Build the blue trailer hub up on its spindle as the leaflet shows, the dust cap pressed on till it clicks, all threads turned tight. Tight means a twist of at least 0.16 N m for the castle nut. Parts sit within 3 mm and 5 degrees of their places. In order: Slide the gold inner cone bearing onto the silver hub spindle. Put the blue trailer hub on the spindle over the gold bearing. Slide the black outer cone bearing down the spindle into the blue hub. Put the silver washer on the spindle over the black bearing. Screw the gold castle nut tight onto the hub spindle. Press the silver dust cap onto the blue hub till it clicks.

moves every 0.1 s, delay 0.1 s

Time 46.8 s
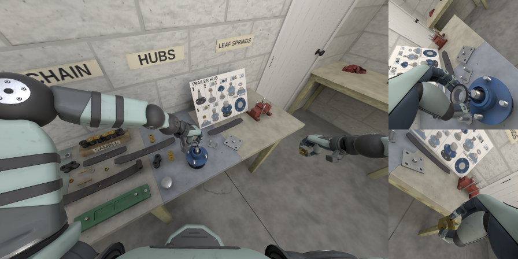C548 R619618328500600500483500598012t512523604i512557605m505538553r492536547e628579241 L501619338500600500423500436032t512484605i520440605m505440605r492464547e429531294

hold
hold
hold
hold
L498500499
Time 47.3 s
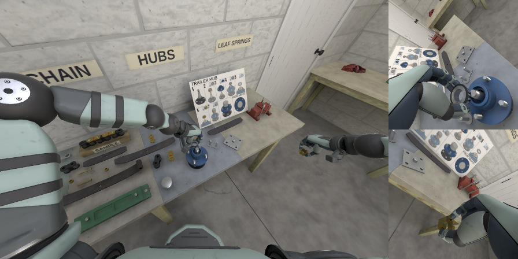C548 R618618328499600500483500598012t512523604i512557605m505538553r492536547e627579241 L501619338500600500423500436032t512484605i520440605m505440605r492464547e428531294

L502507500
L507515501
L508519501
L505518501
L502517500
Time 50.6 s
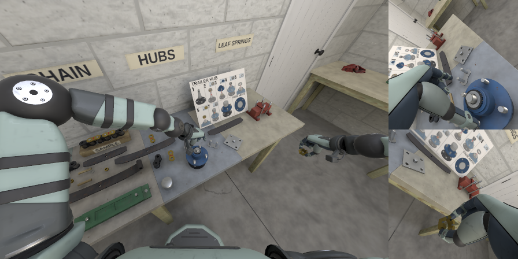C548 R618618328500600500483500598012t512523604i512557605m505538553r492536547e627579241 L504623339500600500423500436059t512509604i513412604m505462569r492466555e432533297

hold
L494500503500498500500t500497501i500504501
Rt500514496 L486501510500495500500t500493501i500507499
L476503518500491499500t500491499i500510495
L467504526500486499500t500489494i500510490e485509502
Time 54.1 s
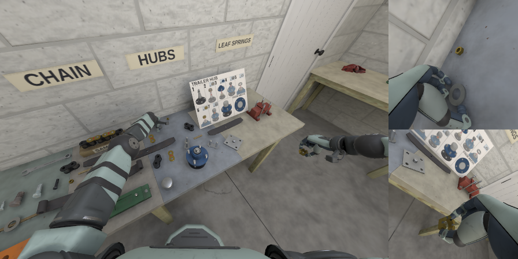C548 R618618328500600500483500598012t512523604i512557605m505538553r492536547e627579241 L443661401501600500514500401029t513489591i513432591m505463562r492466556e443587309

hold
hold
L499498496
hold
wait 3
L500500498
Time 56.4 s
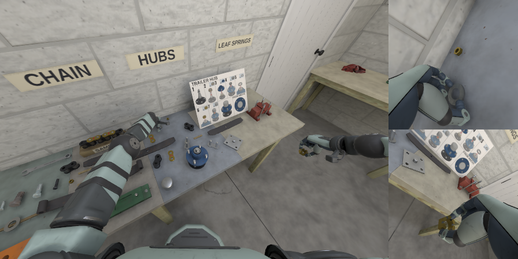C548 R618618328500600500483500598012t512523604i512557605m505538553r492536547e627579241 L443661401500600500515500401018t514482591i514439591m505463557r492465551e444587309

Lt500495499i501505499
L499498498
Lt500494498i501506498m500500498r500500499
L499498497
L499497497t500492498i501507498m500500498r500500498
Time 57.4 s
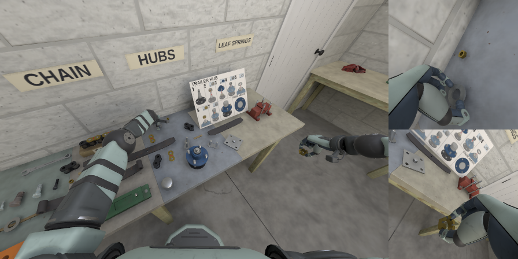C548 R618618328500600500483500598012t512523604i512557605m505538553r492536547e627579241 L443656401500600500515500401018t514482591i514439592m505462554r492464548e442582310

L508457488500501499500
L515462482500507499500
L522473476500513500500
L528479470500516500500
L533479466500518499500
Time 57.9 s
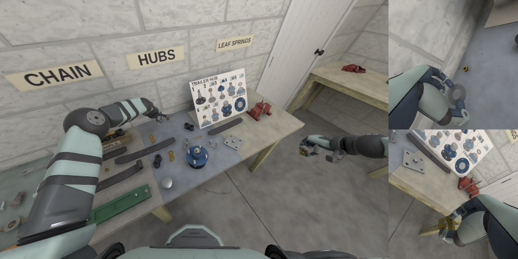C548 R618618328500600500483500598012t512523604i512557605m505538553r492536547e627579241 L451638393500600500502500400018t514482591i514439592m505462553r492464548e432559308

L535479463500518499500
L536479462500518500500
L535480463500518500500e493480489
L533481464500518500500
L531484466499519500500
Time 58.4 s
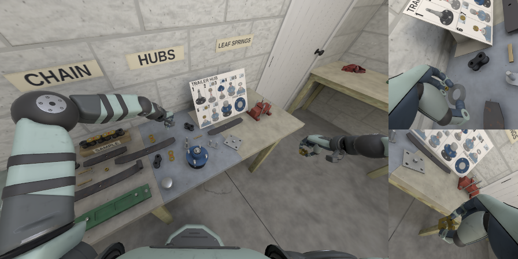C548 R618618328500600500483500598012t512523604i512557605m505538553r492536547e627579241 L470627374500600501469501405018t514482591i514439592m505462553r492464548e426543301

L529486468499519499500
L528488470500518499500
L528491470500517500500
L532494466500515500500
L535496463500513500500
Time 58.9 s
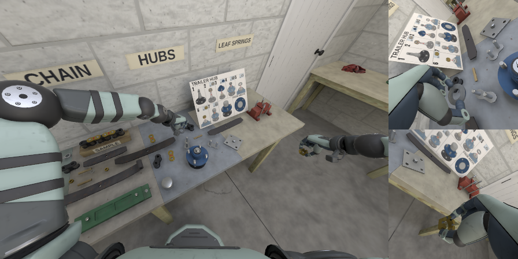C548 R618618328500600500483500598012t512523604i512557605m505538553r492536547e628579241 L486621357500600500439500420018t514482591i514439592m505462553r492464548e426535296

L535501463500513500500
L532505466500513499500
L524507474500511499500
L515507482500508500500
L507504490
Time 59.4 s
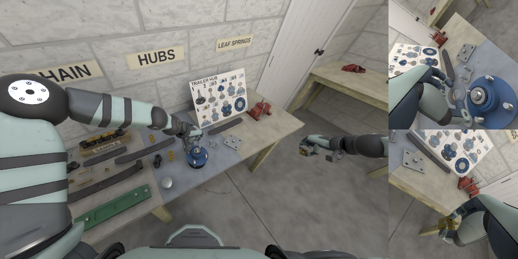C548 R618618328500600500483500598012t512523604i512557605m505538553r492536547e627579241 L503623340500600500423501436018t514482591i514439592m505462553r492464548e432533296

hold
hold
hold
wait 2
L499500501
hold
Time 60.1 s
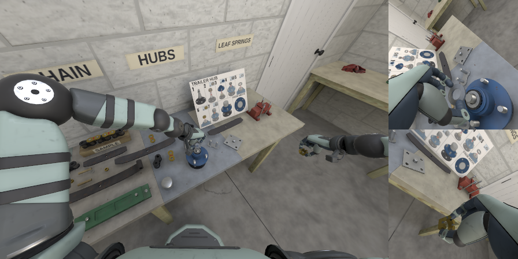C548 R618618328500600500483500598012t512523604i512557605m505538553r492536547e627579241 L504624339500600500422500437018t514482591i514439592m505462553r492464548e433533297

hold
hold
L499507498
L499515498
L499516498e501513508
L499513498
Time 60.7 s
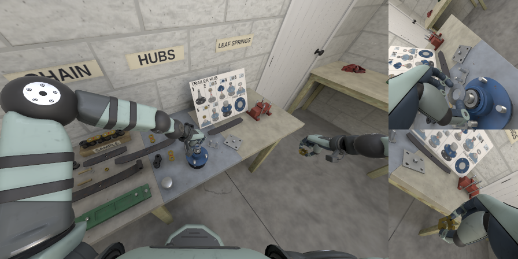C548 R618618328500600500483500598012t512523604i512557605m505538553r492536547e627579241 L504627339500600500422500437018t514482591i514439592m505462553r492464548e434535298

L499510499
L499509499
L499508499
L499507499
L499505499
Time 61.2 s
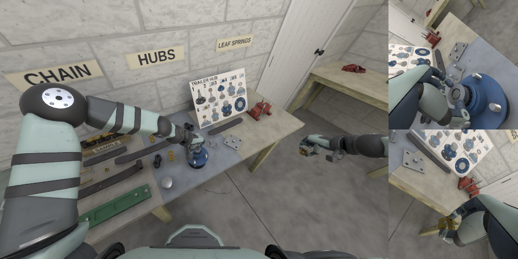C548 R618618328500600500483500598012t512523604i512557605m505538553r492536547e627579241 L504633339500600500422500437018t514482591i514439592m505462553r492464548e434539301

hold
hold
hold
Lt501496499i501504499
L498500499t499500500i500501500
Lt500501500i500499500
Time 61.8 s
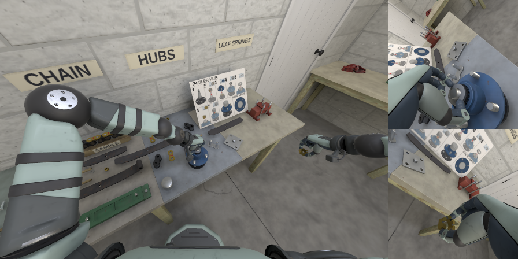C548 R618618328500600500483500598012t512523604i512557605m505538553r492536547e627579241 L504634339500600500422500437018t514482591i514439592m505462553r492464548e434540301

hold
Lt500502500i500498500
Lt499504500i499496500m500501504r500501503
Lt499504500i499496500m500501506r500501504
Lm500501506r500501505
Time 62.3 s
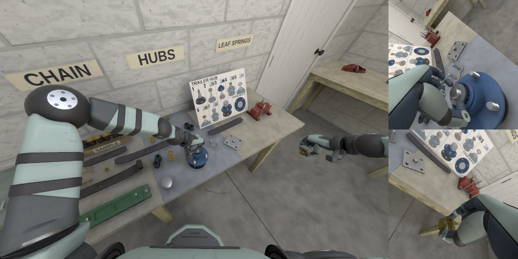C548 R618618328500600500483500598012t512523604i512557605m505538553r492536547e627579241 L504635339500600500422500437022t513485591i513437592m505463555r492465549e434540301

R497499499 L499498499m500500505r500501504
R488499499500496500500 L499488499r500501504
R477500500500492500500 L498476498m500500502
R463500502500488500500 L493463497
R452499503500484500500 L486456497500499500500m500500501
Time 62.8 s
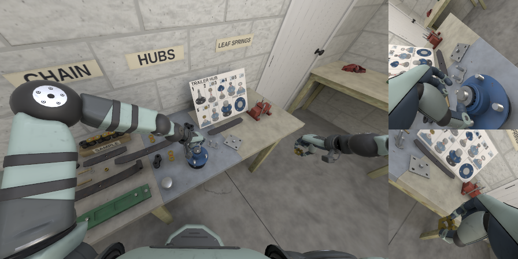C548 R611618329500600500475500597012t512523604i512557605m505538553r492536547e627577241 L503628338500600500422500437025t513486591i513435592m505464562r492466555e433537299

R447499503500482500500e499473514 L471468496500494500500
R445500503500481500500e496473518 L457484495499489500500t501500499
R440502505500480501500 L449495495499487500500
R442500505501481501500 L445500494500487500500
R446500504501481500500 L444502493500488500500e460505478
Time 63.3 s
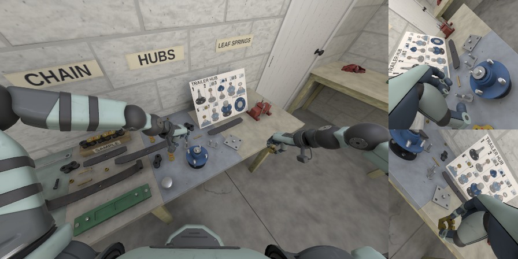C548 R583619331500600499444500583012t512523604i512557605m505538553r492536547e626563250 L484616337500600500434500425025t514487590i513435592m505464562r492466555e419528288

R446499504500481500500 L444502493500488500500e460508476
R445500504500482501500 L444502494500487500500e463509474
R446501504500482501500 L445502494500488501500e466510472
R446500505501481500500 L445501494500488501500
R446500505501481500500 L444501494500487500500
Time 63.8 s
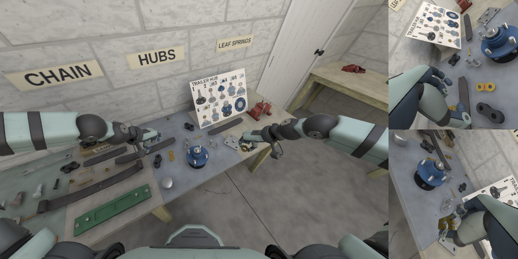C548 R554619334500600500419501558012t512523604i512557605m505538553r492536547e617549267 L454617334500600500453500412025t514487590i513435592m505464562r492466555e398532273

R446500504500482501500 L445501493500487500500
R446500504500482501500 L445501493500488500500
R447500504500482500500 L448501494499488500500
R447500504500481500500 L452502495499489501500
R449501504501482501500 L463501496500491501500e485525481
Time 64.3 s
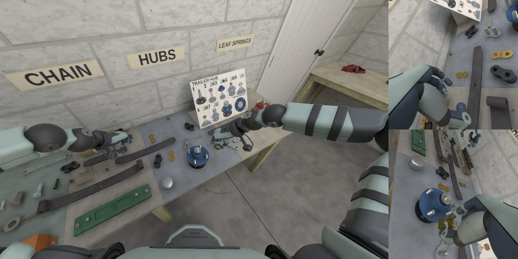C548 R525620337501600500404501527012t512523604i512557605m505538553r492536547e598543287 L425618331501600500475500403025t514487590i513435592m505464562r492466555e383542254

R454501504501484501500 L475500497500494501500e483542489
R465500503500487500500 L487499497e488535495
R476499502500491500500 L496500497500499500500
R489499500 L501498498
hold
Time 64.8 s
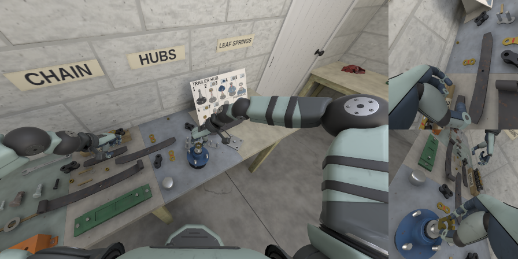C548 R505620338501600500400501502012t512523604i512557605m505538553r492536547e580543299 L415619330501600500482500402025t514487590i513435592m505464562r492466555e377558247

hold
L501499499
hold
hold
R502500499
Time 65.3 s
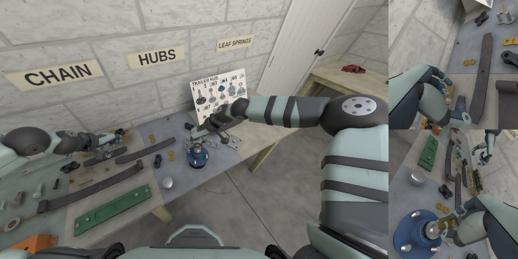C548 R504620338501600500400501503012t512523604i512557605m505538553r492536547e579543299 L415619330501600500482500402025t514487590i513435592m505464562r492466555e377558247

R503500500
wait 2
L501499498
hold
R501503499
R501510499
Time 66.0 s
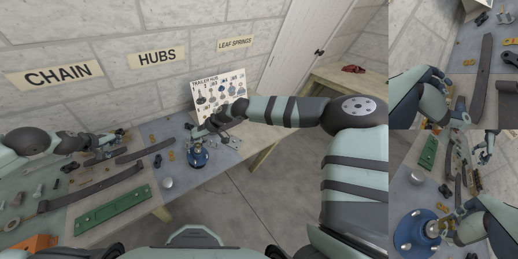C548 R505621339501600500400501503012t512523604i512557605m505538553r492536547e579543299 L415619330501600500482500402025t514487590i513435592m505464562r492466555e377558247

R501514500
R501513500
R500509500
R500508499
R501506499500509501500
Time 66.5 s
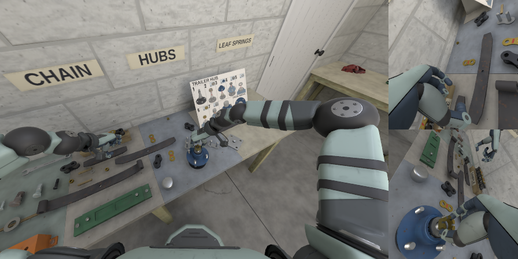C548 R505627339501600500400501503012t512523604i512557605m505538553r492536547e578546301 L415619330501600500482500402025t514487590i513435592m505464562r492466555e377558247

R501502499500527501500e512504497
R501502498500542500500
R502502498500551499500
R502500499500543499500e492493500
R501498499501523500500
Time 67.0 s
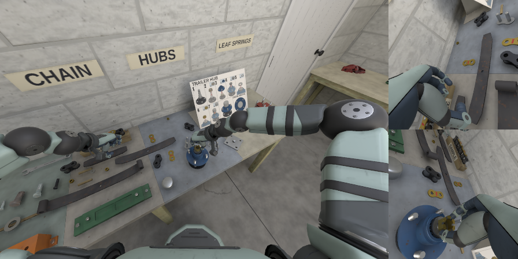C548 R504628340500600500416500554012t511522604i512557605m505538553r492536547e580546300 L415619330500600500482500402025t514487590i513435592m505464562r492466555e376558248

R501497499
hold
hold
hold
hold
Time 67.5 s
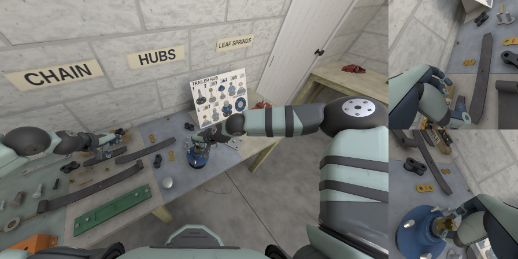C548 R505627339500600500428500570012t512522604i513557605m505538553r492536547e579544299 L415618330500600500482500402025t514487590i513435592m505464562r492466555e377557247

R502499497t502509498i501493499
R505500496t500501500i500499500
R511501496t500499500i500500499
R518503496t500498500i500499499
R520503493499499499500t500497500i500497499
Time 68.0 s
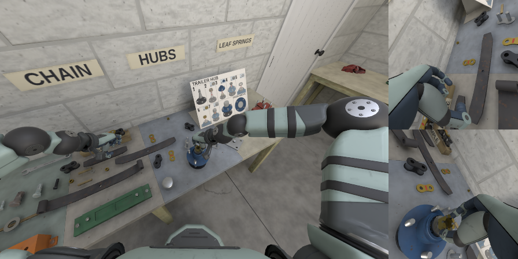C548 R506627339499600501429499570014t512523604i512561606m505538553r492536547e582544299 L415619330501600500482500402025t514487590i513435592m505464562r492466555e377558247

R518503490t500497500i501495500
R512502486t500495500i501495500
R505501484500498500500t501491500i502500500m500499504r500499504
R498500483t501489500i502505500m500498506
R492500484499498500500i502507500m500499507r500499504
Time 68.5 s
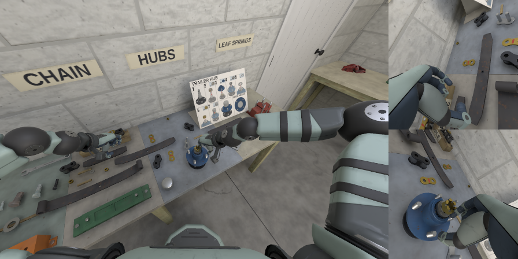C548 R513628335500600501428499570021t512517604i511564605m505537553r492536548e587544295 L415618330500600500482500402025t514487590i513435592m505464562r492466555e376558247

R486501488499498500500i502510500m500500505r500499505
R484501494i503512500m500501504
R486502501500498500500i502515500
R490502508i501516500
R497501511i500513499r500500501
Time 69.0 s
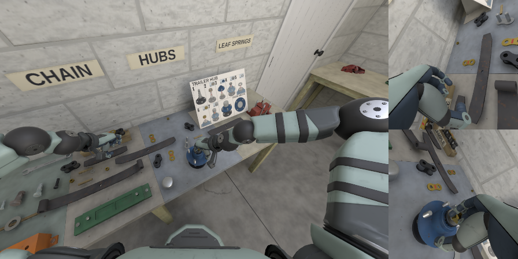C547 R508628332500600501426499568030t512509604i515567605m505537562r492534555e584543298 L415618331501600500482500402025t514487590i513435592m505464562r492466555e377557248

R504500511500499500500i498507499
R509500507i498497500
R512500504i498492501
R514500502i498490501e511505497
R515500499499499500500i498487501e513505496
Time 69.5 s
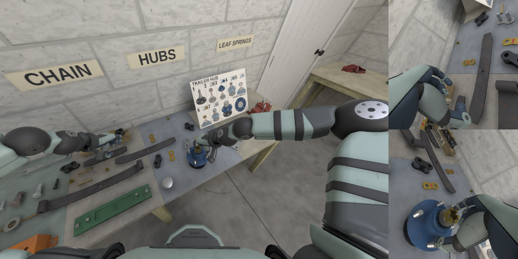C548 R509629336500600500425499567037t512509604i514580604m505537562r492534555e584544297 L415619330501600500482500402025t514487590i513435592m505464562r492466555e377558247

R513501493i499485501
R509501488i501485500
R502500485500499499500i503486500
R495500485500498499500
R489500488500498500500
